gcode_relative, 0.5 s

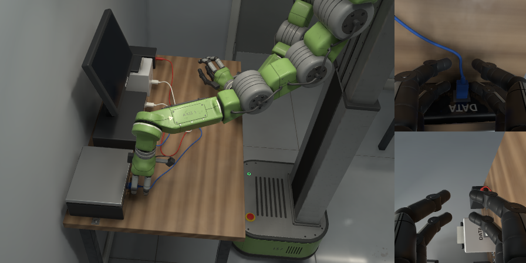R 418 -119 121, 65 -76 -2, -1 2 -100, 25, tips 18 -21 147, 18 20 146, -18 20 146, -18 -21 147. L 585 410 34, 11 9 -99, -4 100 8, 26, tips 19 23 146, 18 -19 146, -18 -22 146, -18 23 146. Base. Camera 419 1145 1086, 0 -69 -73, -100 -7 6

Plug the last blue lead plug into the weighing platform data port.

T1 G91 G1 X0.0 Y0.0 Z0.0 A0.0 B0.0 C0.0 S25.5
T2 G91 G1 X0.1 Y0.4 Z0.4 A0.0 B0.0 C0.0 S42.5
T2 M100 (index) 0.0 0.9 0.0
T2 M100 (middle) 0.0 1.4 -0.2
T2 M100 (ring) 0.0 -0.4 -0.2
